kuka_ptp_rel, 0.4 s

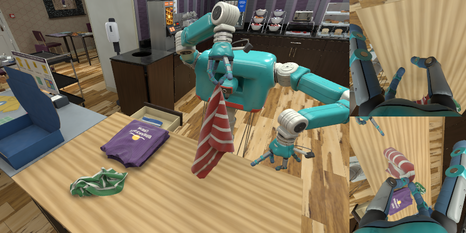R joints 121 13 -59 44 -93 98 -67, 520 70 1335, 38 14 -92, 57 -82 11, 1, tips 0 -5 122, 96 0 108, 0 9 122, -96 0 109. L joints 65 68 -62 102 -92 89 83, 462 324 1004, 0 0 -100, 81 59 0, 22, tips 0 18 123, 96 0 109, 0 -18 123, -97 0 108. Torso joints 508. Base. Camera 1112 249 1590, -71 -44 -55, -51 86 -2

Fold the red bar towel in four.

R: PTP_REL {A1 -1.59, A2 1.14, A3 -0.21, A4 4.12, A5 -0.15, A6 -0.50, A7 2.38}
R: GRIP(0.0)
L: PTP_REL {A1 0.03, A2 -0.06, A3 -0.02, A4 -0.06, A5 -0.01, A6 0.03, A7 0.00}
L: GRIP(22.0)
